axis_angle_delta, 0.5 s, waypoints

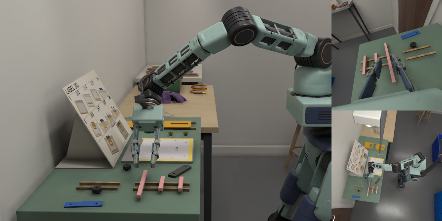R 589 353 71, 0 78 -63, 100 0 0, 36. Base. Camera 424 1607 514, 8 -97 -23, -100 -7 -2

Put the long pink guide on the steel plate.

position: 0.4 2.2 -3.7; rotation: 0.04 -0.06 1.00 0.5
base: 0.0 0.0 0.0
